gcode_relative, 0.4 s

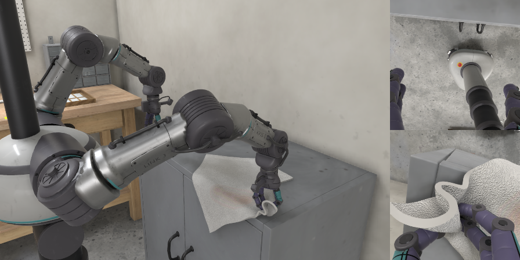R 436 -226 917, 5 -1 -100, -36 93 -3, 0, tips 0 -7 95, 8 7 95, -8 1 98. L 343 171 1014, 0 0 -100, 0 -100 0, 83, tips 0 50 96, 8 -49 97, -8 -49 97. Camera -62 -667 1351, 52 78 -34, 83 -56 -1

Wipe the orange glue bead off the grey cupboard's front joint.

T1 G91 G1 X0.6 Y-2.9 Z0.0
